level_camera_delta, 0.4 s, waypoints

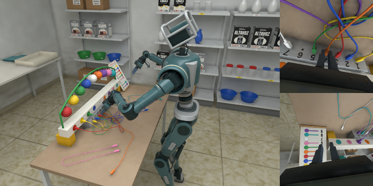R -64 686 1755, -57 82 -4, 7 0 -100, 22. L -294 838 1300, -54 82 17, -30 0 -96, 11. Base. Camera 890, 0 46 89, 100 1 0

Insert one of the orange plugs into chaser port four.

R499501501500500500500 L493501502501500501489 B500500500
